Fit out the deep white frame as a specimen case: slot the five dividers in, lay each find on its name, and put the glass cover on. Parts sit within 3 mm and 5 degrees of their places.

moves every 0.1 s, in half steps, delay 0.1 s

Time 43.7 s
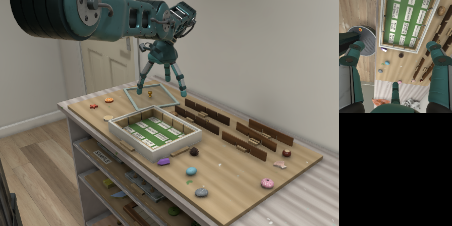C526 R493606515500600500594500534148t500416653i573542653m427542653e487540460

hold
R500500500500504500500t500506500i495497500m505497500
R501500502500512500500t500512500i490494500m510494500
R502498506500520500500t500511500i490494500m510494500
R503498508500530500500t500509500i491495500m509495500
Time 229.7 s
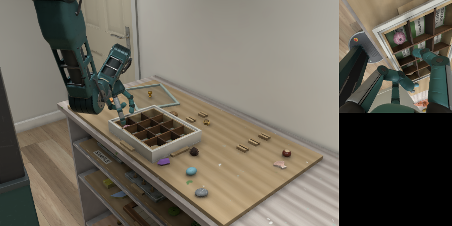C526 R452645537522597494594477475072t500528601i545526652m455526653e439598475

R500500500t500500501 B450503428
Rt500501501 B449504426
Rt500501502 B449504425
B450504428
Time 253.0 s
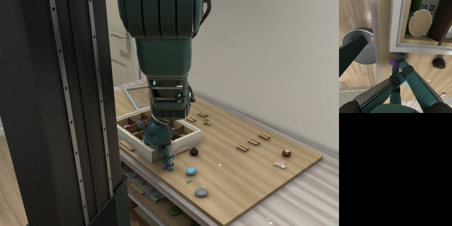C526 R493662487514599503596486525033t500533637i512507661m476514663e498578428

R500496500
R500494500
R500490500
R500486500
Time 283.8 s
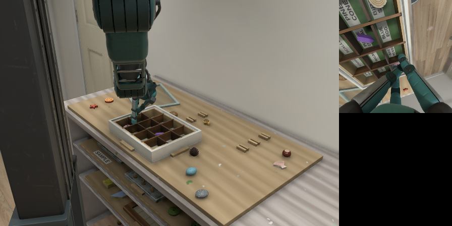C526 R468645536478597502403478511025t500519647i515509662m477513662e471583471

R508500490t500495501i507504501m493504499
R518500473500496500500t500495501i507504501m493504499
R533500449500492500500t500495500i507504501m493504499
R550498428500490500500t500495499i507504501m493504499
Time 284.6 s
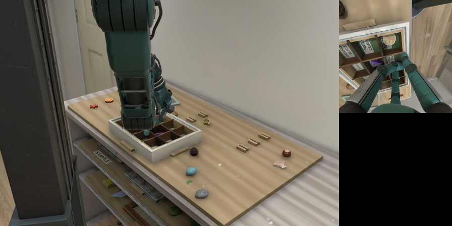C526 R483644513477597500403477501037t500514644i521512663m464521659e478598451

R558498415500488500500t500506493i507504501m493504497
R558498415499488498500t500505493i507504500m493504497
R558500415499488498500t500504493i507504500m494504497
R557500413500488500500t500503494i507504500m497502497
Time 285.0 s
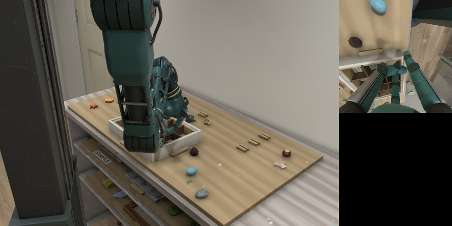C526 R496644494478597498403478492053t500521635i527516664m456526655e481605434

R557500413500488500500t500503493m500500498
R558500415499488498500t500503493i507504500
R558498415499486498500t500503493i507504500
R558498415500486500500t500503492i507504500
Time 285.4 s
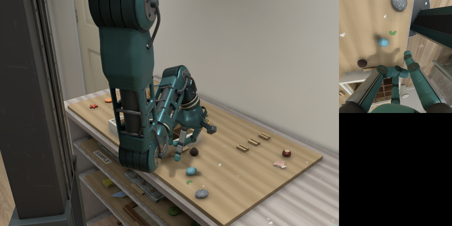C526 R509644475478597497404478483057t500525626i529517664m455526653e481608419

R557502416500488500500t500502492i507504500
R557504416499488498500t500502494i507504500
R548518429499490498500t500501496i507504500
R535540448499492498500t500500497i507504500
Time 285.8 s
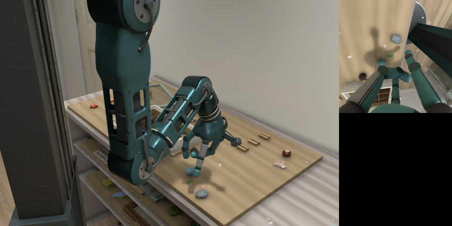C526 R521644456478597495406478474061t500528617i532518664m455526653e477608410

R519546470t500500497i507504500
R508538490t500500497i507504500
R502524499t500500496i507504499
Rt500500496i507504499
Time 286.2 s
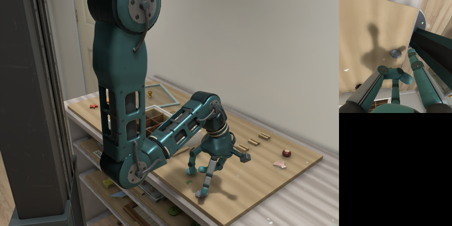C526 R525653451478597494407478471067t500528613i538522664m455526653e473608407

Rt500500496i507504499
Rt500501495
Rt500501495
Rt500500496i507504499
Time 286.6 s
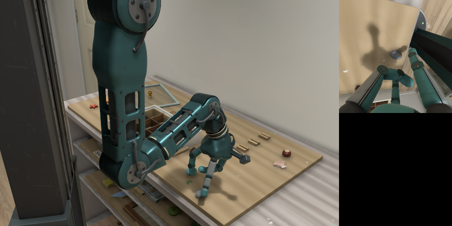C526 R525654451479598494407478471068t500529608i540523664m455526653e472608406

Rt500500498i507504499
Ri507504499
Rt500500501i507504499
Ri507504499
Rt500500502i507504499
Ri507504499
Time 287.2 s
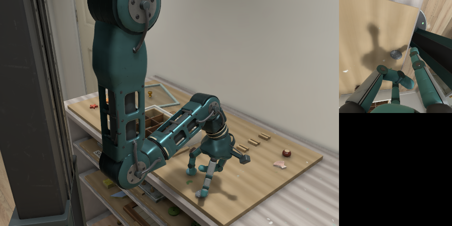C526 R525654451479598494407478471071t500529605i544525664m455526653e472608406

Ri507504499
Ri507504498
Ri507504498
Ri507504498
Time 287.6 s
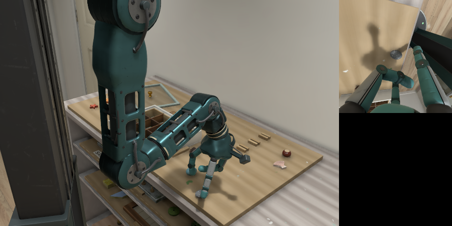C526 R525654451479598494407478471077t500529607i550529663m455526653e472608406

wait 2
Ri507504498
Ri507504498
Ri507504498
Ri507504498
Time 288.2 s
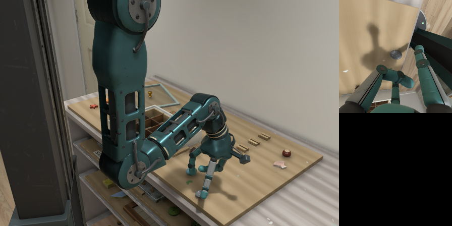C526 R525654451479598494407478471079t500529607i554531662m455526653e473608406

Ri507504498
Ri507504498
Ri507504498
Ri507504497
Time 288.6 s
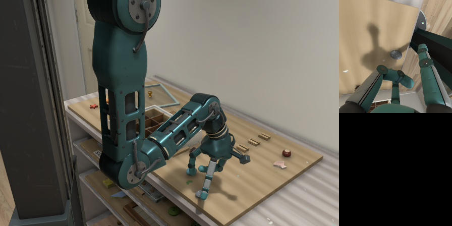C526 R525654451479598494407478471084t500529607i560535660m455526653e473608406

Ri507504497
Ri507504497
Rt500500497
Ri507504497
Ri507504497
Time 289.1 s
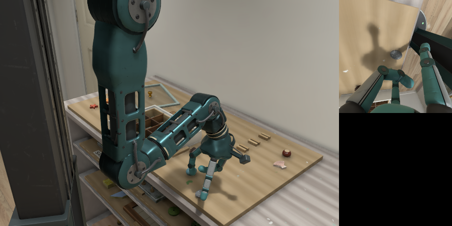C526 R525654451479598494407478471087t500529606i564537659m455526653e473608406

Ri507504497
Ri507504497
Ri507504497
Rt500500501i506504496
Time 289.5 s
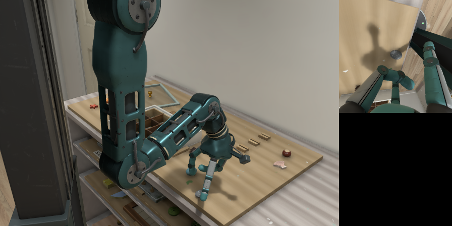C526 R525654451479598494407478471092t500529604i571541656m455526653e473608406

Ri506504496
Rt500499498i503502498
Rt500499497i498499500
Ri496498501
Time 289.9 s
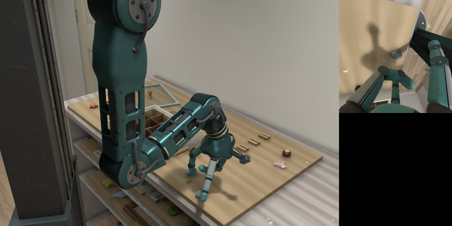C526 R525654451479598494407478471097t500529603i577545652m455526653e473608406

Ri496498501
Ri494497502
Ri494496502
Ri494496502
Rt500500501i503502497
Ri495497500
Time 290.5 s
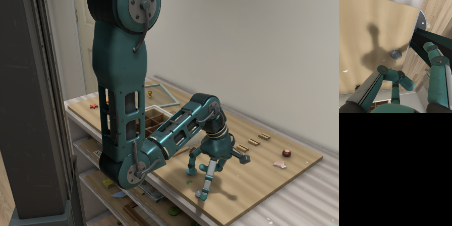C526 R525654451479598494407478471089t500528602i568539655m455526653e473608406

Rt500501502i494497501
Rt500501502i491495502
Rt500501502i492496501
hold
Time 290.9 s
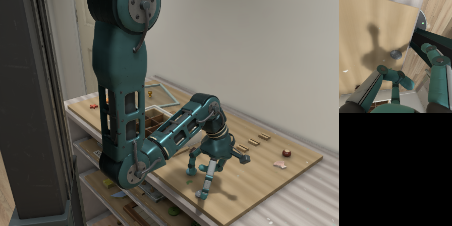C526 R525654451479598494407478471086t500529604i563536655m455526653e473608406

Rt500499498i495497500
Rt500499497i495497499
Ri495497499
Ri495497499
Ri495497499
Ri495497499
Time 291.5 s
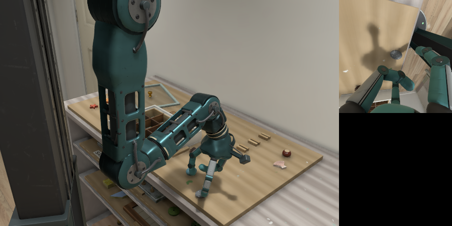C526 R525654451479598494407478471076t500528602i551529654m455526653e473608406

Rt500500501i495497498
R501502502t500499500i499499499
R501512502i499499499
R501522502498500501500t500500499i498499500
R501532502t500501500
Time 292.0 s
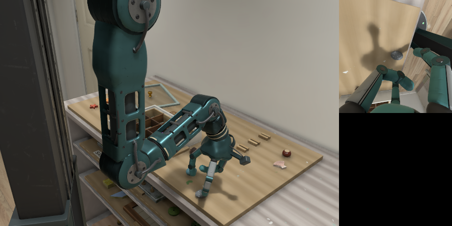C526 R525655451479597494407478471073t500528602i547527653m455526653e473608407

R502534503t500501501
R501528502t500501502
R500518500t500501502
R500508500t500501503
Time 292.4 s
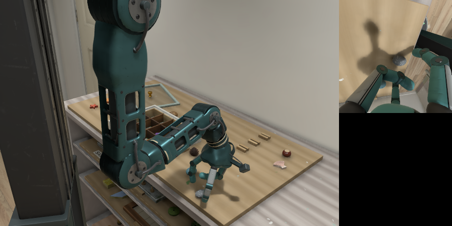C526 R525662452478597493407477471072t500529603i545526653m455526653e473608407

Rt500500503
Rt500500502
hold
hold
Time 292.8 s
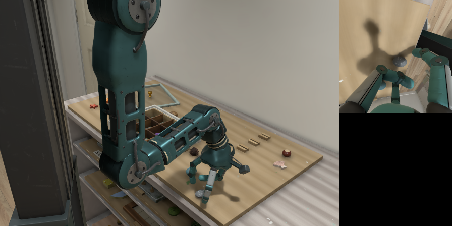C526 R525662452478597493407477472072t500529606i545526653m455526653e473608406

Rt500507514i482490508m518490508
Rt500508525i471483509m530483509
Rt500504525
Ri481489501
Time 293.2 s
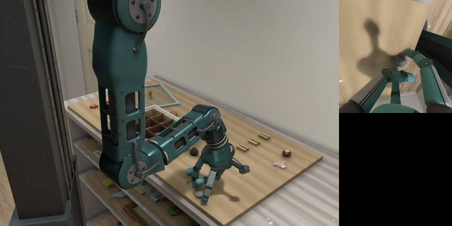C526 R525662452478597493407477471053t500537627i529517662m471517663e473608406

Rm509495499
Ri494497499m507496498
R500502500i493496498m508495498
Ri492495498m509495497
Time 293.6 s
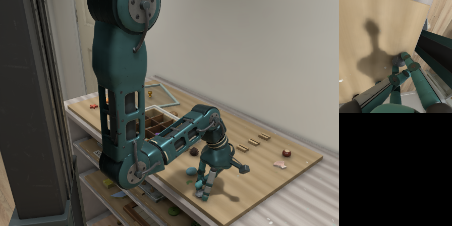C526 R525662452478597493407477471041t500535635i522513663m478512663e473608406

Ri491495498m509495498
Rt500499501i494497499m506497499
hold
hold
Rt500499501
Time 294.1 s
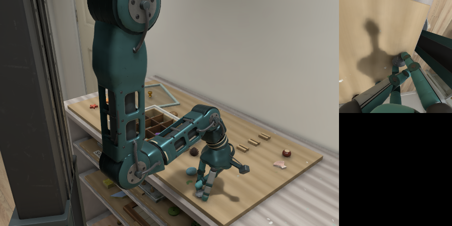C526 R525662452478597493407477472040t500534636i522513663m478513663e473608406

hold
Rt500499501i495497499m505497499
Rt500499501
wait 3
R500500500
R500498500
R500494500
R500490500
R500486500
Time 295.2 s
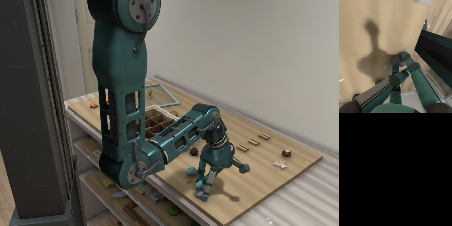C526 R525662452478597493407477472039t500533637i522513663m478513663e473608406

R500480500
R500468500
R499452503
R491434516
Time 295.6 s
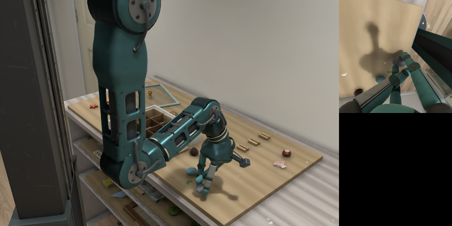C526 R525656452478597493407477472039t500533637i522513663m478513663e473608407

R479424533500504500500
R462448557498508501500
R446480580498512501500
R440498589501514502500
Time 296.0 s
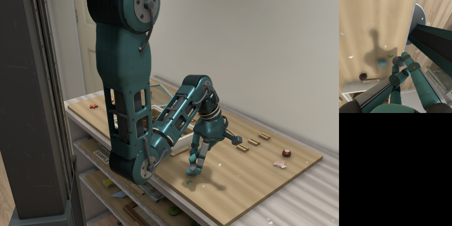C526 R519643461478597494406478475039t500533637i522513663m478513663e477608411

R440502589501512502500
R440502589501512502500
R438502590501514502500
R440502589500514500500
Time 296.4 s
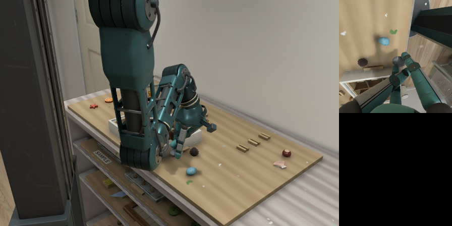C526 R506644481478597496404478485039t500533637i522513663m478513663e481607420

R440500589500512500500
R440500589501512502500
R440500589501512502500
R440500589501512502500
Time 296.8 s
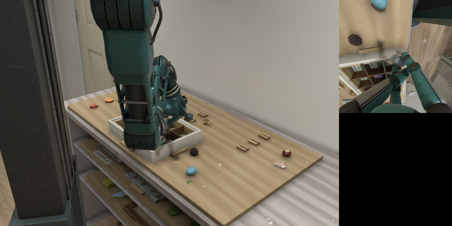C526 R492644501478597498403478494039t500533637i522513663m478513663e481604436

R440500589501514502500
R441502588500514500500
R441502588500512500500
R442500582501512502500
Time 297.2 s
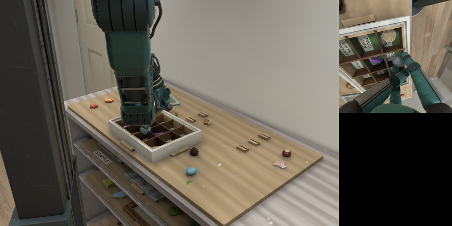C526 R479644521478597500403478504039t500533637i522513663m478513663e477596454

R450500572501510502500
R464500554502508499500
R478500532
R492500513501502502500
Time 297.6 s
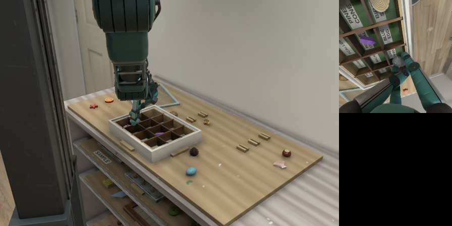C526 R469644535478598502403478511039t500533637i522513663m478513663e472585469

hold
hold
hold
hold
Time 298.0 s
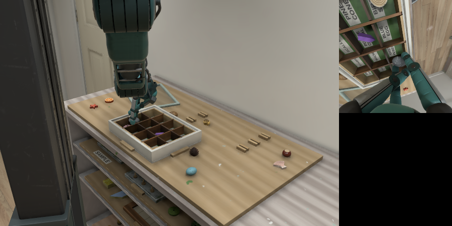C526 R468644536477597502403477511039t500533637i522513663m478513663e472583471

R500514500t500498501
R500528500
R501546502
R501558502t500498501
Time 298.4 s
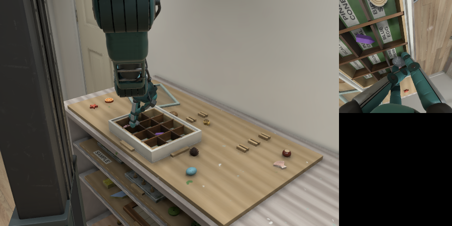C526 R468649536477597502403477511038t500531638i522513663m478513663e472583471

R500552500t500498501
R500538500
R500524500
R501516497
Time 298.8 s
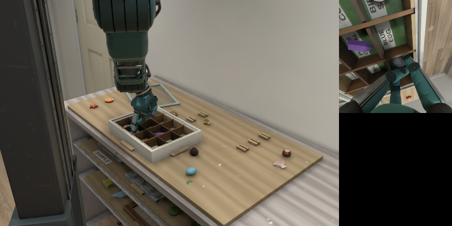C526 R468659536477597502403477511037t500529639i522513663m478513663e471580474

R499508498
R500502500
hold
hold
hold
